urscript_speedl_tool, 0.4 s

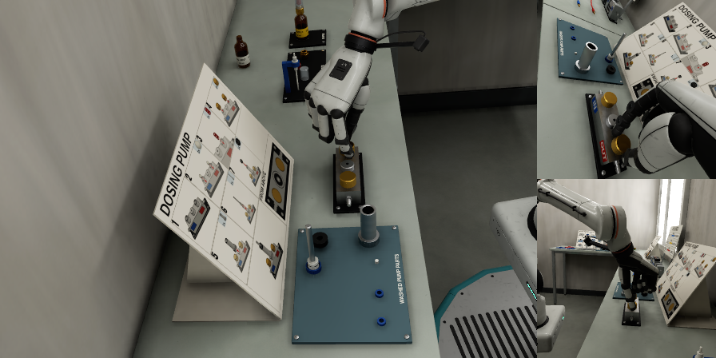R 63 725 922, -1 100 1, -70 0 -71, 1, tips 3 49 176, 39 80 178, 9 63 99, -14 58 89, -30 58 80. Camera 793, -9 65 75, 99 14 0

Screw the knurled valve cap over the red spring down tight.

speedl(in_tool([0.000, 0.000, 0.000, 0.00, 0.00, 0.00]), a=5)
rq_move(255)
set_thumb([0.019, -0.005, -0.005])
set_index([-0.016, 0.006, -0.003])
set_middle([0.000, 0.000, 0.000])
set_ring([0.000, 0.000, 0.000])
set_little([0.000, 0.000, 0.000])
